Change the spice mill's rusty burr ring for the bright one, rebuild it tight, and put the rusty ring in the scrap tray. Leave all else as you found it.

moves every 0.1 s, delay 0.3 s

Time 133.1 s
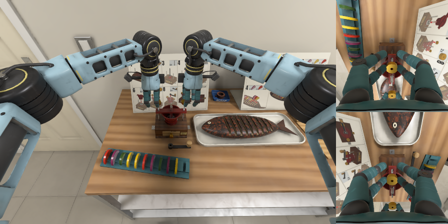C546 R520595355500600500502500400021t519481631i519519631m481519631r481481631e572544299 L482596354500600500498500600020t519518631i519482631m481481631r481519631e428545300 E500546

R502510499500500501500m500492498 L500511499
R500508499r500507498 L499508498
R500507498 L499507498
R500508498 L500509498r500492498
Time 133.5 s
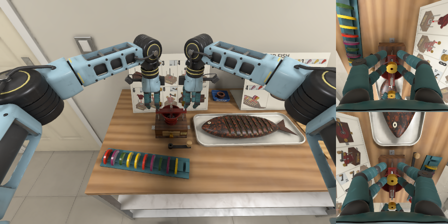C546 R520598355499600500502500400021t519481631i519519631m481519631r481482631e574546299 L482599354501600500499500600020t519518631i519482631m481481631r481519631e427547300 E500546

R500509498m500491498 L500510499m500509497
R500508499 L500507499
Lr500491497
L500501498
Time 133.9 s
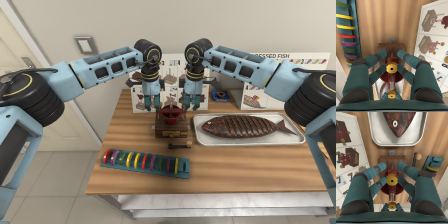C546 R520602355498600500502500400021t519481631i519519631m481519631r481481631e574548299 L482602354501600500498500600020t519518631i519482631m481481631r481519631e427549300 E500546

hold
Rm500491497
hold
Rt500497500i500503500m500495497r500504498 Lt500504500i500496500m500505498r500495498
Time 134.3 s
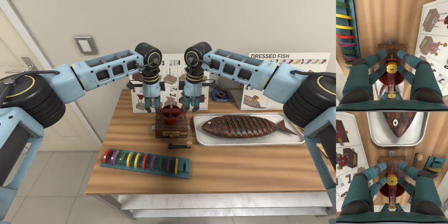C546 R520604355498600500502500400021t519481631i519519631m481519631r481481631e574548299 L482604354501600500498500600020t519518631i519482631m481481631r481519631e427549300 E500546

Rr500503499 Lm500504498r500496498
Rm500496498 Li500497500
Rr500503499 L500499499m500503498r500496498
Rm500497499r500502499
Rm500498499 Lm500502499r500497499
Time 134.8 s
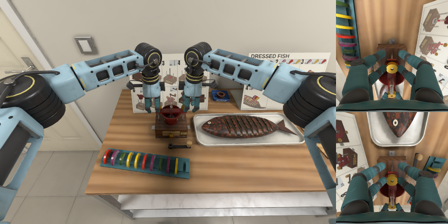C546 R520604355499600500502500400026t519479631i519521631m481519630r481480631e574548299 L482604354501600500498500600027t519522631i519478631m481481631r481520631e427549300 E500546

R504499498500500503500r500501499 L496500498500500497500r500498499
R510501499500500508500m500498499 L490501498500500492500m500502499
R515502499500500513500m500499500r500501499 L485502497500500487500r500498499
R517503499500500515500 L482503497500500484500m500501500r500499500
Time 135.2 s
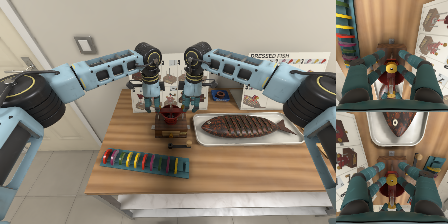C546 R520604355498600500502500400027t519478631i519522631m481520630r481480631e574548299 L482604354501600500499500600028t519522631i519478631m481480630r481519630e427549300 E500546

R514502499500500513500m500502501r500498501 L484503498501500486500m500499501
R509501499m500503501 Lm500497501r500502501
R504500499 L496500499500500496500m500497501r500503501
hold
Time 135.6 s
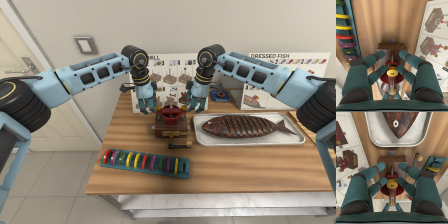C546 R525605355484599500502500400027t519478631i519522631m481519630r481481630e582550297 L478605354516599500499500600028t519522631i519478631m481481630r481519630e418552298 E500546

Rr500499500
hold
hold
R501499498 L500500491
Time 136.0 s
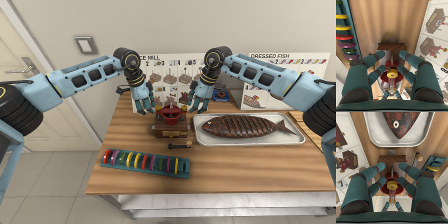C546 R526605355480598499502500400027t519478631i519522631m481521631r481479631e586552296 L476605354521598500498500600028t519522631i519478631m481479631r481521631e413553296 E500546

R502499499 L503499485
L520496488
L540491495
R501500499 L554488502
R503500500 L559487504r500492499
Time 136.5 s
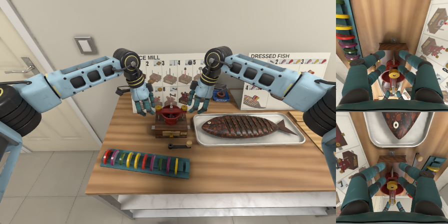C546 R527605355480598499502500400027t519478631i519522631m481521631r481478631e586552295 L476606352521598501498500600028t519522631i519478631m481478631r481522631e412553296 E500546

R505500505 L541490510
R499499511 L519495513t499496499
R480495508 L487502513r500499500
R457491502 L463507509
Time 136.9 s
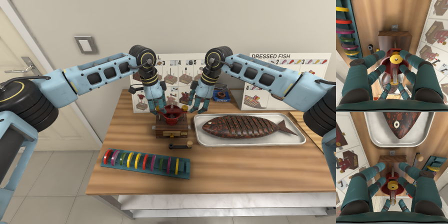C546 R527605355480598499502500400027t519478631i519522631m481521631r481478631e587552295 L491603352521598500498500600031t520526632i519478631m481478631r481524632e424552299 E500546

R444488495 L445511502
R442487491e465490509 L438512496
R459492487m500494499e482493504 L454510486i500505499e460502487
R483496483e502495499 L481505478i500502500
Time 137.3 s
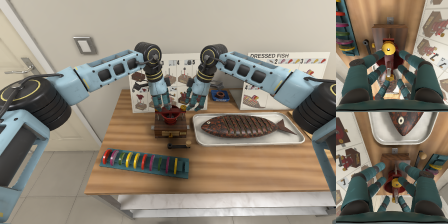C546 R522604358480598499502499400027t519478631i519522631m481526632r481478631e579552298 L491602357521598500498500600032t519522631i519474632m481478631r481522631e426552301 E500546

R514503484m500499500 L517496481
R539507489 L544490490
R556510496 L557487499
R562514501 L560487503
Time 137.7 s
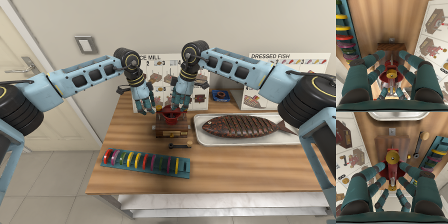C546 R508601355480598499502500400028t519478631i519523631m481522631r481478631e574549300 L477606353522598501498499600028t519522631i519478631m481477631r481522631e414553296 E500546

R545508512 L540491510r500494498
R518505519499500500500 L518496513r500498499
R482496516 L486502513
R455491507 L462508509
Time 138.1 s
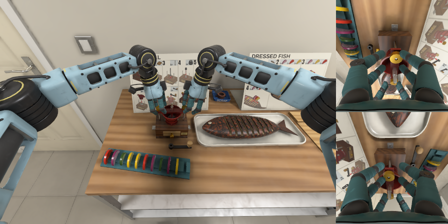C546 R523603353479598500502501400028t519478631i519522631m481522631r481475631e586550295 L491602352521598500498500600031t519526632i519478631m481478631r481524632e424551299 E500546

R442488497 L444511502
R442486492 L438512496
R460492487m500493499 L455509485
R483496482m500498499 L481505477
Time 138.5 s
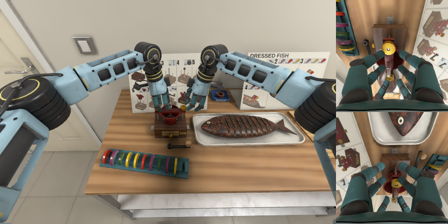C546 R519604358479598499503499400028t519478631i519522631m481529632r481478631e576551299 L489603357521598500498500600033t519522631i519473632m481478631r481522631e422552300 E500546

R513503484 L517497481
R538507489 L544490491
R556511496 L558487500
R562514501 L560487503
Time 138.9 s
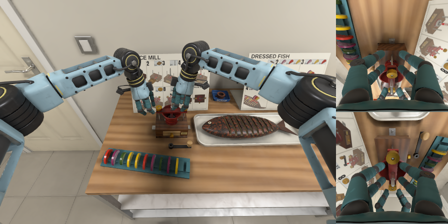C546 R508601355480598499502500400029t519478631i519523631m481522631r481478631e574549300 L477606353522598501498499600028t519522631i519478632m481477631r481522631e414553296 E500546

R545509512 L541491509r500494499
R518504520 L518495513
R483496516 L486501513r500499500
R456491506 L461507509
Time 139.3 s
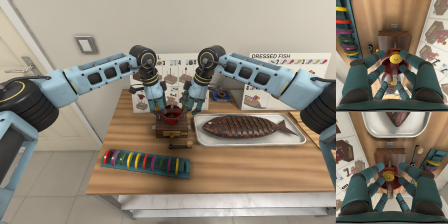C546 R525604353479598500502500400028t519478631i519522631m481522631r481476631e587552295 L493602353521598500498500600031t519525632i519478631m481478631r481523631e427551300 E500546

R442488497 L444511502
R441487492m500496500 L439513496
R459492487 L456510485
R483496482 L481505477
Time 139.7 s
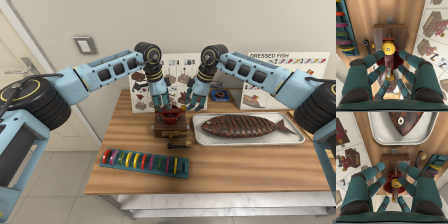C546 R519604358479598499503499400028t519478631i519522631m481529632r481478631e576551299 L488603357521598500498500600033t519522631i519473632m481478631r481522631e422553300 E500546

R514502484e522499494 L517496481
R538506489e532499490 L543490490
R556510496e538502486 L557487500
R562515501e535507486 L560488503
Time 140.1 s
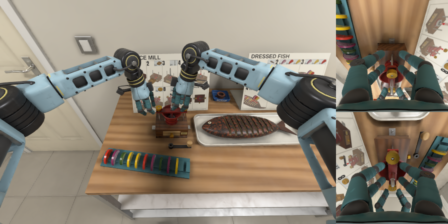C546 R508601354480598499502500400029t519478631i519523631m481522631r481478631e574550300 L477606353522598501498500600028t519522631i519478632m481477631r481522631e414554296 E500546

R545509512 L541491509r500493499
R518506520 L518496513r500498499
R483496517 L487501513r500499500
R456491507 L462507509
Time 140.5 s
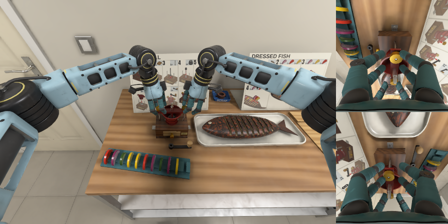C546 R522603353479598500502501400028t519478631i519522631m481522631r481476631e586550295 L491603352521598500498500600031t519525632i519478631m481478631r481524631e424552299 E500546

R442487497 L444511502
R441486491 L438513496
R459492486m500493499 L455510485i500505499
R483497482 L481505477i500502499e474498491
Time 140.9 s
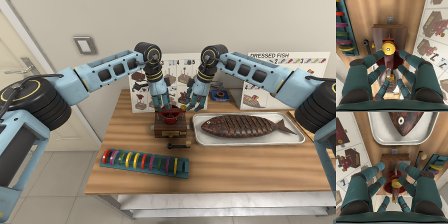C546 R519604358479598499503499400028t519478631i519522631m481529632r481478631e576550299 L489603357521598500498500600033t519522631i519473632m481478631r481522631e422553300 E500546

R514503484m500499500 L517496481
R538506489 L544489490
R556510496 L558487499i500499500
R562514501 L560488503
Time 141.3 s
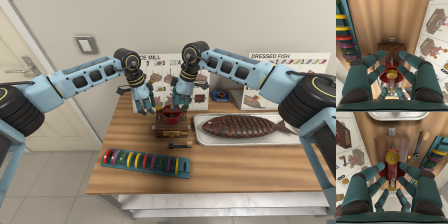C546 R509601354480598499502500400028t519478631i519522631m481522631r481478631e577549299 L477606352522598501498499600027t519522631i519478631m481477631r481522631e414553296 E500546

R545509512 L541491510r500493498
R518505520 L518496513r500498499
R482496517 L486502513
R455491507 L461508508
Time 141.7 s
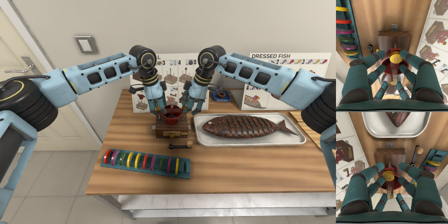C546 R525605353479598500502500400028t519478631i519522631m481522631r481476631e587551294 L493602353521598500498500600031t519525632i519478631m481478631r481523631e428551300 E500546

R442488497 L444511502
R441486493m500496499 L439512498i500505499
R459491495m500493498 L453509497
R478495497 Li500502500
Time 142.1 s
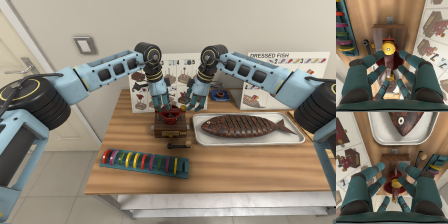C546 R519604358479598499503499400028t519478631i519522631m481529633r481478631e576551299 L488603357521598500498500600033t519522631i519473632m481478631r481522631e422552300 E500546

Rm500499500 L493502499
hold
hold
hold
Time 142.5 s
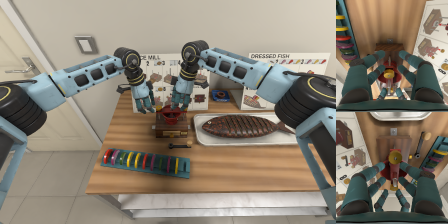C546 R508601357480598499502500400029t519478631i519523631m481522631r481478631e571550301 L476606356522598501498500600028t519522631i519478631m481477631r481522631e415554297 E500546

hold
R501500490 L501500487
R505501483 L507498477
R520504483 L525494480
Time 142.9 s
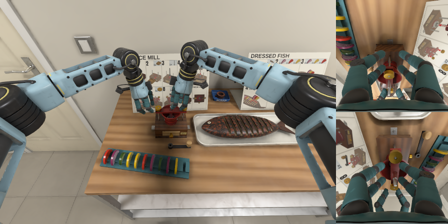C546 R507601357479598499502500400028t519478631i519522631m481522631r481478631e570550301 L475606356521598500498500600027t519522631i519478631m481478631r481522631e414554297 E500546

R537507489 L543490490
R554511497 L555488501
R562515502 L559488504r500492499
R547510513 L542491510r500492499
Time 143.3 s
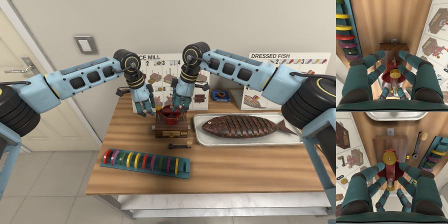C546 R511601353479598500502501400030t518476632i519522631m481522631r481478631e579550299 L480605351521598501498499600027t519522631i519478631m481478631r481525631e416553297 E500546

R519506520 L519495513r500497500
R482496517 L487501513
R455491506 L461507509
R442488497e461490512 L444511502
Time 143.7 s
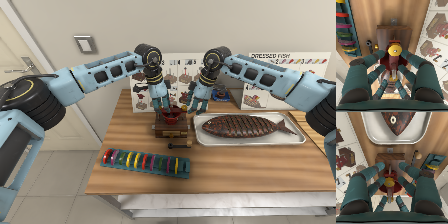C546 R526605354479598500502500400028t519478631i519522631m481522631r481477631e587552295 L495602353521598500498501600030t519524632i519478631m481478631r481523631e427552300 E500546

R442487491e464490510 L439513496
R460492487m500494499 L456510485
R483496482 L481505477
R514502484 L517496481
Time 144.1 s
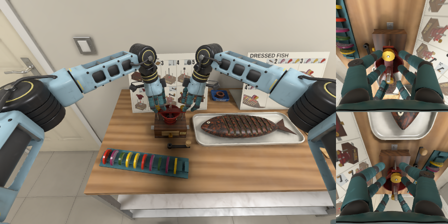C546 R514603358479598499503500400028t519478631i519522631m481525632r481478631e573550300 L484604357521598501498500600030t519522631i519476632m481477631r481522631e418553299 E500546

R538506489 L543490491
R556510496 L557487500
R562515502 L560488503
R545509512 L541491509
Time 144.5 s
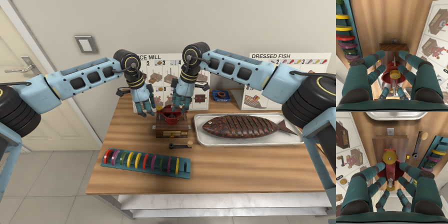C546 R511601353480598500502500400030t518476632i519522631m481522631r481478631e580549298 L480605351521598501498499600028t519522631i519478631m481478631r481523632e416553297 E500546

R518506520 L518495513
R483496516 L487501513
R456491507 L462507509
R443487497 L444511502
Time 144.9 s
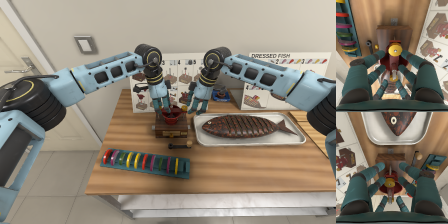C546 R526605354479598500502500400028t519478631i519522631m481522631r481477631e587551295 L494602353521598500498500600030t519524632i519478631m481478631r481522631e427552300 E500546

R442486492 L438513496
R459492487m500493498 L455510485e459502487
R483497482m500498499 L481505477
R513503484 L517496481
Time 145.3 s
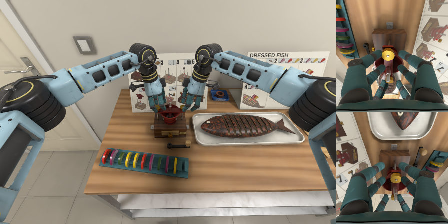C546 R516603358479598499503499400028t519478631i519522631m481528632r481478631e576550299 L486604357521598501498500600031t519522631i519474632m481478631r481522631e422553300 E500546

R538506489 L544490490
R556510496 L558488499
R562514501 L560488503
R545509512 L541491509
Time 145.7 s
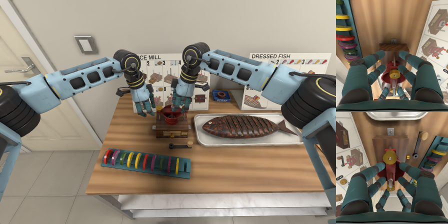C546 R510602353480598500502500400028t519478631i519522631m481522631r481478631e577549299 L478606351522598501498499600028t519522631i519478631m481477631r481522631e413553296 E500546

R518505520 L518495513
R482496516 L487502513
R455491506 L462507509
R442488497 L444511502
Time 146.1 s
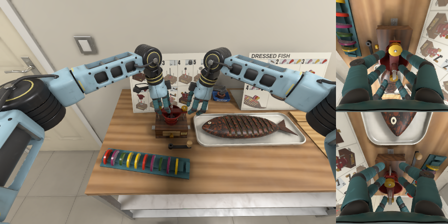C546 R527606355479598500502500400028t519478631i519522631m481522631r481477631e585552296 L495602354520598500498500600029t519523631i519478631m481478631r481522631e428552301 E500546

R442487492 L438512496
R460492487m500494499 L455510485
R483496482 L482505477
R513502484m500499500 L517496481
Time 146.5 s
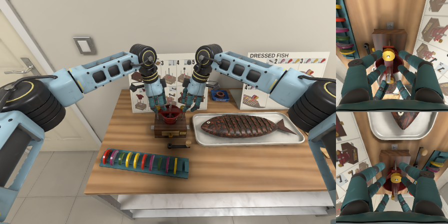C546 R516603358479598499503500400028t519478631i519522631m481528632r481478631e576551299 L486604357521598501498500600031t519522631i519474632m481478631r481522631e422553300 E500546

R538506489 L543490491
R556510496e537502487 L557487500
R562515501 L560488503
R545509512 L541491509
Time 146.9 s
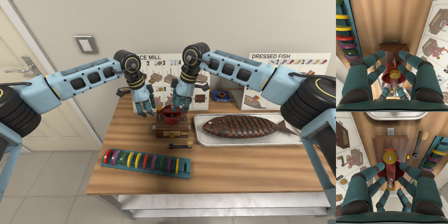C546 R510602353480598500502500400028t519478631i519522631m481522631r481478631e577550299 L479606351522598501498500600028t519522631i519478631m481477631r481522631e414554296 E500546

R518505519 L519495513
R483496516 L487501513
R456491507 L462507509
R443488497 L444511502
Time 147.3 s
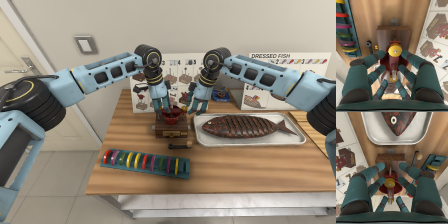C546 R527606355479598500502500400028t519478631i519522631m481522631r481477631e585551296 L495602354520598500498500600029t519523631i519478631m481478631r481522631e428552301 E500546

R442487492 L439513497
R460492487m500493499 L457510492
R482496482m500498500 L480505490
R513502484
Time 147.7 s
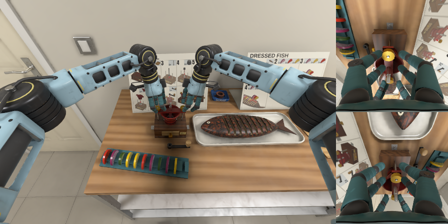C546 R514603358479598499503500400028t519478631i519522631m481526632r481478631e573550300 L484604357521598501498500600030t519522631i519476632m481476631r481522631e418554299 E500546

R538506489
R555510496
R561515500
R542509505
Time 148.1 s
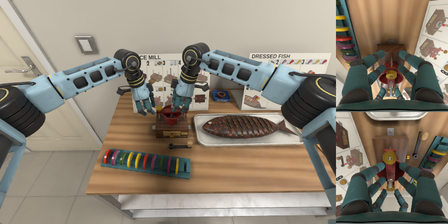C546 R510602353480598500502500400028t519478631i519522631m481522631r481478631e576549299 L477607354522598501498500600028t519522631i519478631m481477631r481522631e414554296 E500546

R521509508
hold
R498499503
L499499497
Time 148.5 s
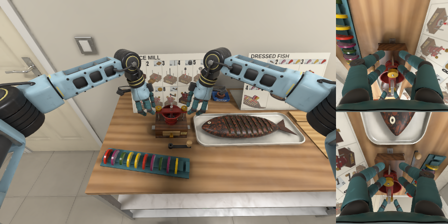C546 R526605354479598500502501400028t519478631i519522631m481522631r481478631e588551295 L477606354521598501498500600028t519522631i519478631m481478631r481522631e413554297 E500546

hold
hold
hold
hold
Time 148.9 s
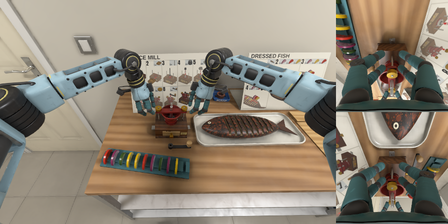C546 R527606355479598499502500400028t519478631i519522631m481522631r481478631e587552295 L477607354521598500498500600028t519522631i519478631m481478631r481522631e414554296 E500546

hold
R500496499502489499500t500497500i500502500m500502500r500498500
R502493499504476499500
R503488499507458498500i500502500r500498500
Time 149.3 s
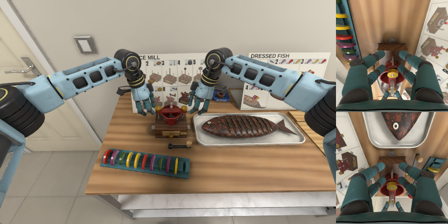C546 R527606355479598499502500400028t519478631i519522631m481522631r481478631e586552295 L477606354521598500498500600028t519522631i519478631m481478631r481522631e413554297 E500546

R505485499509444497500
R505482499511435496500
R505481499511431495500
R503483498511430496500
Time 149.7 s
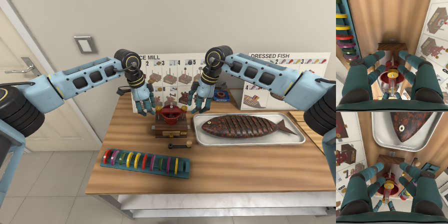C546 R528604355481598498526504404032t519475631i519524631m481524631r481476631e586551296 L477606354521598500498500600028t519522631i519478631m481478631r481522631e413554297 E500546

R501487498510429496500e493491502
R497493498508429496500e490496504
R492498498506428496500e486499505
R488503498505428497500e483501507
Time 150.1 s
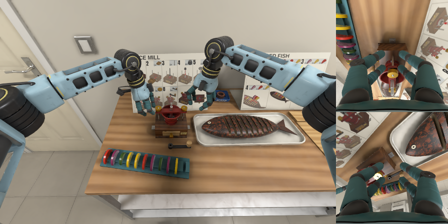C546 R529597355488599498592511463033t519475631i519524631m481524631r481476631e584548296 L477606354521598500498500600028t519522631i519478631m481478631r481522631e413554297 E500546

R487506498504429497500
R486506497504429497500
R487506497504432496500 L500499499
R489505497503442497500
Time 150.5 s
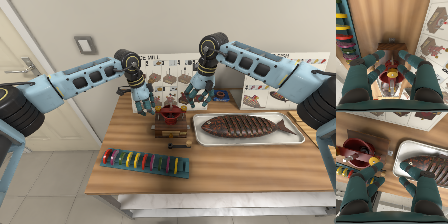C546 R527597355493600498593507537033t519475631i519524631m481524631r481476631e581548298 L477607354521598500498500600028t519522631i519478631m481478631r481522631e413554297 E500546

R491504497502456498500
R495502498501473499500
hold
hold
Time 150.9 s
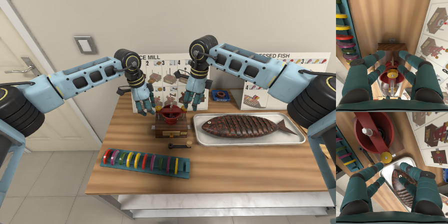C546 R523599355499600499538501593033t519475631i519524631m481524631r481476631e576548299 L477606354521598500498500600028t519522631i519478631m481478631r481522631e413554297 E500546

hold
hold
R499500500501491500500
R497502501501481500500
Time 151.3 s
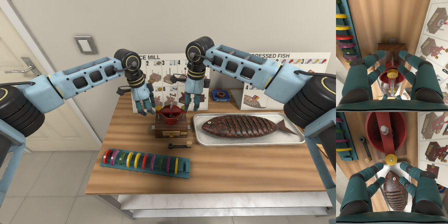C546 R522600354500600500515500599033t519475631i519524631m481524631r481476631e575549299 L477606354521598500498500600028t519522631i519478631m481478631r481522631e413554297 E500546

R495503503500472500500
R495504503500470500500
R496508503500475500500
R498512501500484500500
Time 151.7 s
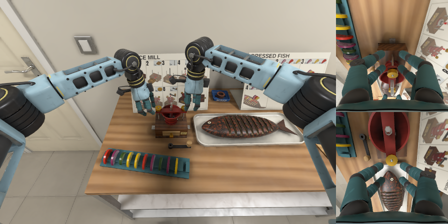C546 R521600355500600500502500600033t519475631i519524631m481524631r481476631e575549299 L477606354521598500498500600028t519522631i519478631m481478631r481522631e413554297 E500546

R499510500
R500505499
hold
hold
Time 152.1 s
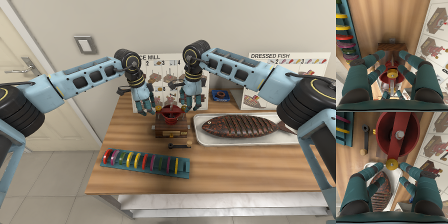C546 R520603356500600499475501597033t519475631i519524631m481524631r481476631e573551300 L477606354521598500498500600028t519522631i519478631m481478631r481522631e413554297 E500546

hold
R500500498t500506500i500495500m500494500r500505500
hold
Rt500506500i500495500
Rt500506500i500495500m500494500r500505500
